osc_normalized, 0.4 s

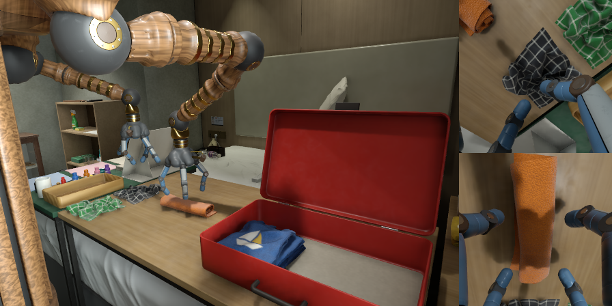R 564 111 88, 0 0 -100, -78 63 0, 121, tips 0 -72 179, 69 0 179, 0 68 179, -68 0 179. L 545 397 178, 0 0 -100, -100 -3 0, 26, tips 0 23 179, 146 0 157, 0 -23 179, -146 0 157. Base. Camera -184 -768 502, 75 63 -23, 64 -77 -4

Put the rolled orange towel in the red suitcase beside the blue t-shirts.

[0.002, -0.002, -0.116, -0.004, 0.005, -0.016, -0.19, 0.000, 0.050, -0.001, -0.003, 0.000, 0.000, 0.000, -0.001, 0.000, -0.006, 0.000, 0.000, -0.001, 0.002, 0.000, 0.000, 0.000, 0.000, 0.73, 0.000, 0.000, 0.000, 0.000, 0.000, 0.000, 0.000, 0.000, 0.000, 0.000, 0.000, 0.000, 0.000, 0.000, 0.000]
